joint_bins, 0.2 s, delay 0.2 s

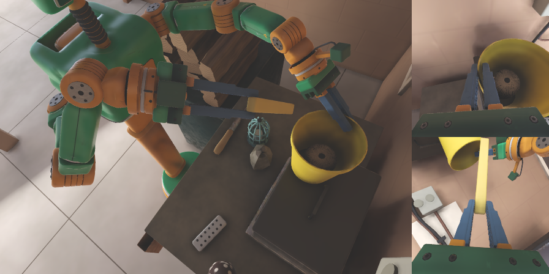R joints 104 28 -46 87 -109 77 -119, 501 -38 564, 77 53 -35, -27 77 57, 21. L joints 101 20 -84 44 -102 50 20, 651 129 383, 79 -19 -58, -17 -98 10, 8. Torso joints 942. Camera 608 -222 870, -37 30 -88, 81 57 -15

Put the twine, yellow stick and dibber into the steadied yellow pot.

150 93 109 86 116 133 112 48 128 128 128 128 128 128 128 17 128
